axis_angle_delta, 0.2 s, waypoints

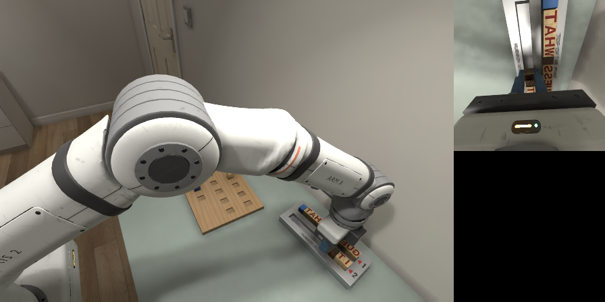R 719 -162 884, 1 -1 -100, 100 9 1, 19. Base. Camera 360 -267 1417, 39 65 -65, 87 -50 1

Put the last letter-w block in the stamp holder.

position: 0.0 0.0 -0.1; gripper: 2.9
base: 0.0 0.0 0.0
